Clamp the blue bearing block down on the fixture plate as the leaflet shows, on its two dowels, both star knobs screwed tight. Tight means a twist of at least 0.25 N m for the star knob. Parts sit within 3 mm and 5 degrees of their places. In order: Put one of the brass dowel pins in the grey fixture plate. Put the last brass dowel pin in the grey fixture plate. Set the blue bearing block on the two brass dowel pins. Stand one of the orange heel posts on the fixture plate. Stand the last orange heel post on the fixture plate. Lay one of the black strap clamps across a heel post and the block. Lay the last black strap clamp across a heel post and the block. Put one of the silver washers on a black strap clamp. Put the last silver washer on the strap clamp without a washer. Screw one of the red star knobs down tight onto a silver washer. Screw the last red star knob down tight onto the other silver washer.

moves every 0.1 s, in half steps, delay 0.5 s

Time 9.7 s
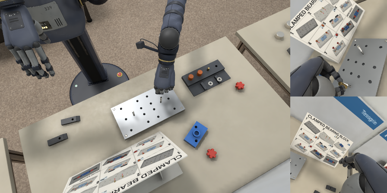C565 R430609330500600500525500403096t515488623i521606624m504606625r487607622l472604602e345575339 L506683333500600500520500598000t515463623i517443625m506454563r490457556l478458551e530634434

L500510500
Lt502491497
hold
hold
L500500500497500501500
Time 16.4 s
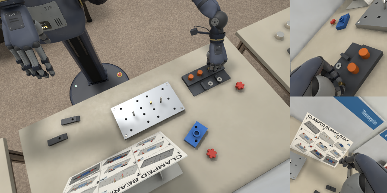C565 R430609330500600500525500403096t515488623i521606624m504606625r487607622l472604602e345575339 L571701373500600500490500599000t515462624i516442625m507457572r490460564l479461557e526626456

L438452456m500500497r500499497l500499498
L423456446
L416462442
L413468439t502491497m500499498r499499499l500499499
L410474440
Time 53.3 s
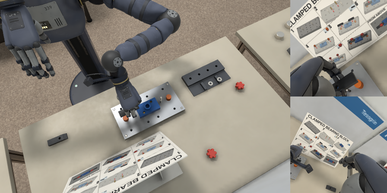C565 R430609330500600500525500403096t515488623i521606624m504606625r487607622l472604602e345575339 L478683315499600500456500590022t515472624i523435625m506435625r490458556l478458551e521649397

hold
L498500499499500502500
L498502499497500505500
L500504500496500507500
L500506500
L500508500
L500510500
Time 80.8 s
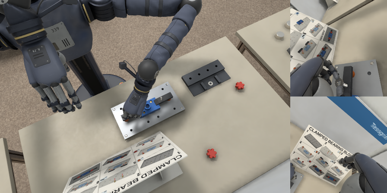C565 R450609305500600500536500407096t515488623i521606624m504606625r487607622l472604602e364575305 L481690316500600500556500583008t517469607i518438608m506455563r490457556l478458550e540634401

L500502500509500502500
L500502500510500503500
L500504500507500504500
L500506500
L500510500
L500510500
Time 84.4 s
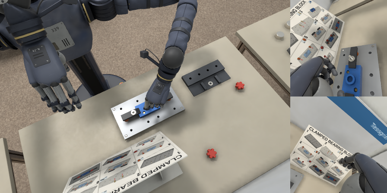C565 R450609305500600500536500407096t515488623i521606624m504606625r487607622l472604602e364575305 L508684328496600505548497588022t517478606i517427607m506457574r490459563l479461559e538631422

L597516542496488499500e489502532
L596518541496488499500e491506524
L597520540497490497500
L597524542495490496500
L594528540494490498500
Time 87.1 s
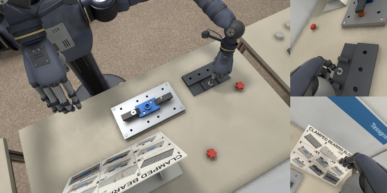C565 R450609305500600500536500407096t515488623i521606624m504606625r487607622l472604602e364576305 L575700366505598520523479595051t515498624i515408625m506457574r490459566l479461559e533630438

L499504489i500497500
L497504487
L496504486
L497504487i500495499
L499502492i501495499
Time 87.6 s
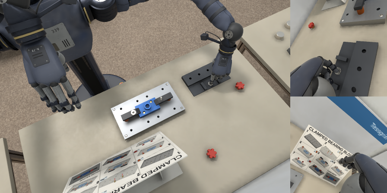C565 R450609305500600500536500407096t515488623i521606624m504606625r487607622l472604602e364576305 L575702365505598520523480595050t515498624i515410625m506457574r490459566l479461559e534630437

L498496496
L498486496500500500500i501496500
L498478490492500504500i500500501
L495478481483500504500i499502500
L493488465474500507500
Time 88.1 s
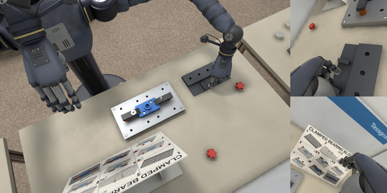C565 R450609305500600500536500407096t515488623i521606624m504606625r487607622l472604602e364576305 L574702362505598520523480595051t515498624i515409625m506457574r490459566l479461559e534631435

L491500458467500509500i500502500
L493510468474500507500
L498514480483500504500
L499510492
L498504499
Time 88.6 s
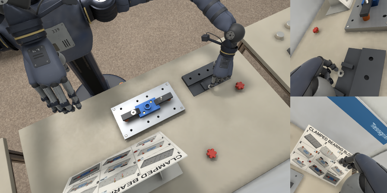C565 R450609305500600500535500407096t515488623i521606624m504606625r487607622l472604602e364576305 L573698358503599511524489596052t515498624i515407625m506457574r490459566l479461559e534630436

hold
hold
hold
hold
L500506500t501496498i500507493
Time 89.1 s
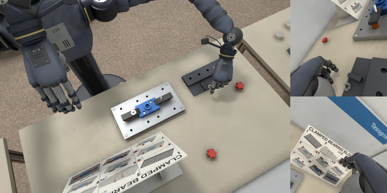C565 R450609305500600500536500407096t515488623i521606624m504606625r487607622l472604602e364576305 L572700351498600494524506597051t515498624i515408625m506457574r490459566l479461559e535631435

L498512499t501490491i500512485
L498520499t501487483i501512483
L500524500t500491485i501510489
L500522500t500490490i501509496
L500520500t499498500i500499500
L500518500t500496499i500503499m500500498r500500498l500499499
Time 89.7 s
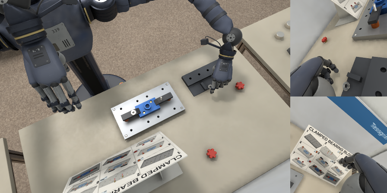C565 R450609305500600500536500407096t515488623i521606624m504606625r487607622l472604602e364576305 L572702351498600494524506597042t516493622i515417619m506457574r490459566l479461559e535631434

L500514500t501497499i501503500m500499500r500501500l500499500
L498508499t501499498i501505500r500500501
L500506500t500497499m500500501r500500501l500500501
Lt499500500
L499500502t500499500i500503499m500500499r500500499l500500499
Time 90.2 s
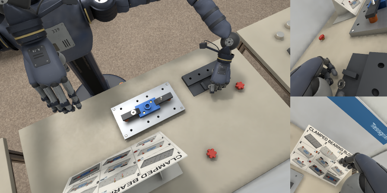C565 R450609305500600500536500407096t515488623i521606624m504606625r487607622l472604602e364576305 L572708351498600494524506597026t516481608i516425608m506457574r490459566l479461559e535632432

Lt500496499i500505498m500500497r500500497l501500497
Lt501496499
Lt501497501i500503501m500500501r500500501l500500501
Lt501497501i500503502
Lt500497501i500504501
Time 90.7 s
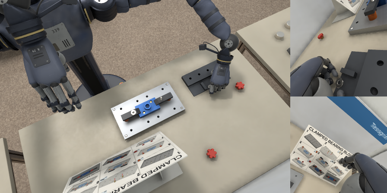C565 R450609305500600500536500407096t515488623i521606624m504606625r487607622l472604602e364576305 L572709351498600494524506597020t516478606i517431608m506456574r490460566l478461559e536632432

Lt501496500i501505500m500500501
Lt501496500i501505500
Lt500496500i500505500
Lt500499499i500502498
Lt500497498i501504497m500500497r500500497l501500498
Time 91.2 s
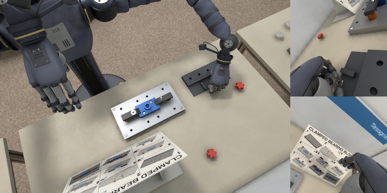C565 R450609305500600500536500407096t515488623i521606624m504606625r487607622l472604602e364576305 L572709351498600494524506597011t517473607i518437608m506456574r490460566l478461559e536632432

hold
Lt500496498i501506497m500500497r500500497l501500497
Lm500500497r500500497
Lm500500497l500500498
Lm500500497r500500497l500500498
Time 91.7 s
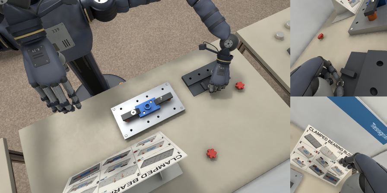C565 R450609305500600500536500407096t515488623i521606624m504606625r487607622l472604602e364576305 L572709351498600494524506597008t518471607i518438608m506456572r490460564l479461558e536632432

hold
Lm500500497r500499498l500499498
hold
hold
Lt499497498m500499499r500499499l500499499
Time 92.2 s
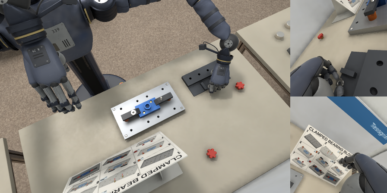C565 R450609305500600500536500407096t515488623i521606624m504606625r487607622l472604602e364576305 L572709351498600494524506597008t518470607i518438608m506456567r490460560l479460554e536632432

L500498500
L500494500
L498490499
L498484499
L497476500
L488460495
L474448491
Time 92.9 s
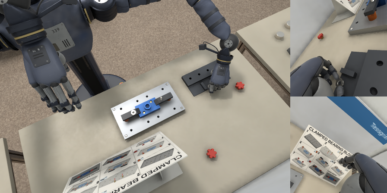C565 R450609305500600500536500407096t515488623i521606624m504606625r487607622l472604602e364576305 L572709351498600494524506597008t518470607i518438608m506456565r490458558l478459553e535632432

L449442483
L426442477503500500500
L411450472
L404460469503500500500
L402468468503500500500
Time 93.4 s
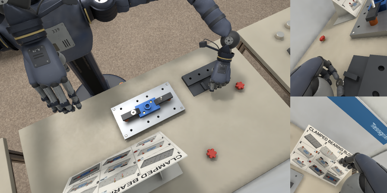C565 R450609305500600500536500407096t515488623i521606624m504606625r487607622l472604602e364576305 L570701350498600494524506597008t518470607i518438608m506455565r490458558l478459553e534630436

L402474468503500500500e503504500
L399482468503500500500e505508488
L398488467503500500500
L402496468504502501500
L411502472t498497498r500499499
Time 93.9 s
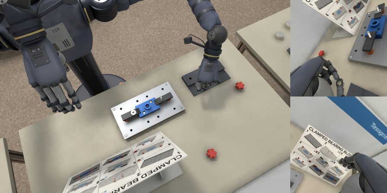C565 R450609305500600500536500407096t515488623i521606624m504606625r487607622l472604602e364576305 L548688343499600496524504597008t518470607i518438608m506455565r490458558l478459553e532628441

L431510479502500501500
L455518486
L477522494
L491520498
hold
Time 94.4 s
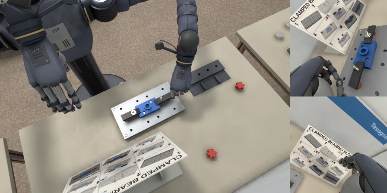C565 R450609305500600500536500407096t515488623i521606624m504606625r487607622l472604602e364576305 L521684334500600499525501597008t518470607i518438608m506455565r490458558l478459553e535630435

hold
L500500500
hold
hold
hold
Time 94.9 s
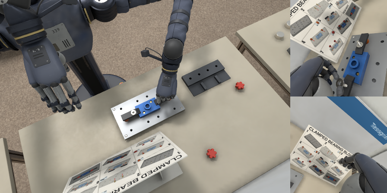C565 R450609305500600500536500407096t515488623i521606624m504606625r487607622l472604602e364576305 L512689331500600500525500597008t517470607i518438608m506455565r490458557l478459552e536631431

L500502500
L503504500
L503506500
L500506500
L498508499
L498510499
L500510500
L500508500
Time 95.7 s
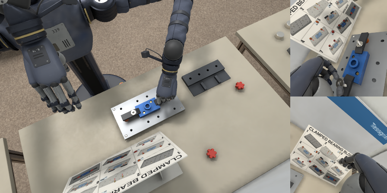C565 R450609305500600500536500407096t515488623i521606624m504606625r487607622l472604602e364576305 L512690331500600500524500597008t517470607i518438608m506455565r490458557l478459552e536631431

L499508502
L499510502
L500510500
L500510500
L500508500
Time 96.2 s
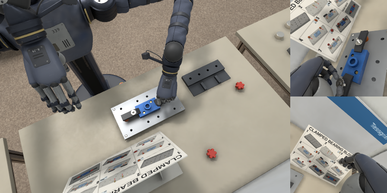C565 R450609305500600500536500407096t515488623i521606624m504606625r487607622l472604602e364576305 L512692331500600500525500597008t517470607i518438608m506455565r490458557l478459552e536632431

L500508500
L500506500
hold
hold
Lt499498499i501505498
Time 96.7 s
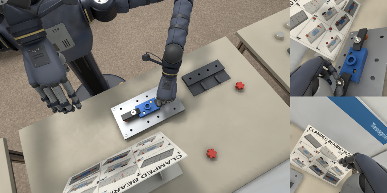C565 R450609305500600500536500407096t515488623i521606624m504606625r487607622l472604602e364576305 L512695331500600500525500597008t517470607i518438608m506455565r490458557l478459552e536632430

L500498500t500499499i501502499
L500496500t500501500i500499500
L500492500t500503500i500498500
L503484503t500504501i499496500
L513478503500498500500t499508501i498490500m500501503r500500502l500501502
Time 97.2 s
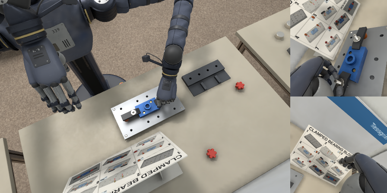C565 R450609305500600500536500407096t515488623i521606624m504606625r487607622l472604602e364576305 L512696331500600500525500597008t517470607i518438608m506455565r490458557l478459552e536632430

L539480506500494500500m500501506r500500504l501502503
L567484514500492500500t500504499m500501507r500501504l500501502
L588490519500490500500i500499499m500500506r499500504l500500502
L603496521500490500500l500500502
L607500522501488498500r500500502
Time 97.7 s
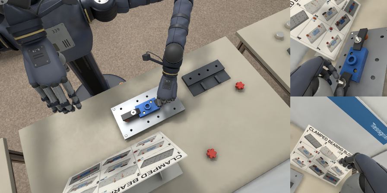C565 R450609305500600500536500407096t515488623i521606624m504606625r487607622l472604602e364576305 L515692331500600500523500597018t517476608i517431608m506456566r490458558l478459553e536631431

L607502522501488498500m500500501r500500502l500500502
L605504520500488500500
L607504522500488500500r500501501l500500502
L607506522500488500500r500501501
L607506519501488498500
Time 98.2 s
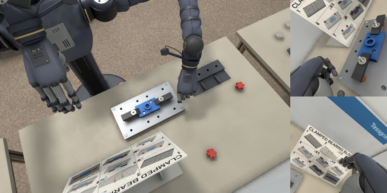C565 R450609305500600500536500407096t515488623i521606624m504606625r487607622l472604602e364576305 L538691336500600500514500599021t517478607i517428607m506457573r490458563l478460557e534629437

L607506519500488497500r500501501l501501501
L605508520498488499500
L606508523500488500500
L604508522501488498500
L592508517501488498500e512512448
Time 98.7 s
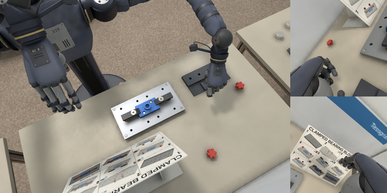C565 R450609305500600500536500407096t515488623i521606624m504606625r487607622l472604602e364576305 L568692342499600500503500600021t517478607i517428607m506457574r490459565l478460559e535630434

L575506513501490498500e511506447
L552502510
L533502507500496497500
L515500504
hold
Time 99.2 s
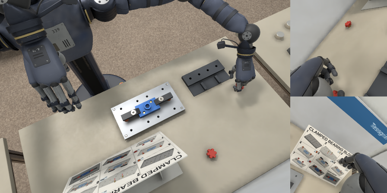C565 R450609305500600500536500407096t515488623i521606624m504606625r487607622l472604602e364576305 L597695348499600500492500600021t517478607i517428607m506457574r490460566l479461560e538634422

hold
L500500500
hold
Lt500502504i499496506
Lt501510513i498486515
